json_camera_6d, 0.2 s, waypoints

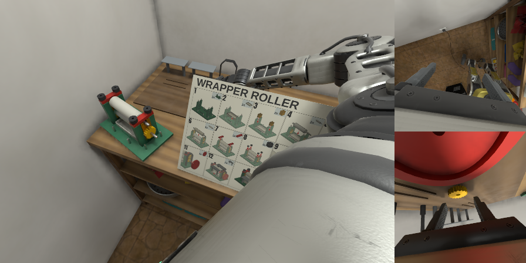R 49 -164 751, -49 1 87, -74 52 -42, 62. L -379 204 88, 0 63 78, 77 -50 40, 110. Base. Head -40 51. Camera 1345, 0 -63 -78
{"right": {"position": [0.049, -0.164, 0.751], "rotation": [0.459, 0.853, 0.249, -0.741, 0.522, -0.422], "gripper": 0.062}, "left": {"position": [-0.379, 0.204, 0.088], "rotation": [-0.643, -0.595, 0.483, 0.766, -0.499, 0.405], "gripper": 0.110}, "base": [0.000, 0.000, 0.000], "head": [-0.698, 0.889]}

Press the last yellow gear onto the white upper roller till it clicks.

{"right": {"position": [0.050, -0.154, 0.763], "rotation": [0.459, 0.853, 0.248, -0.741, 0.522, -0.422], "gripper": 0.062}, "left": {"position": [-0.379, 0.204, 0.088], "rotation": [-0.643, -0.595, 0.483, 0.766, -0.499, 0.405], "gripper": 0.110}, "base": [0.000, 0.000, 0.000], "head": [-0.697, 0.889]}
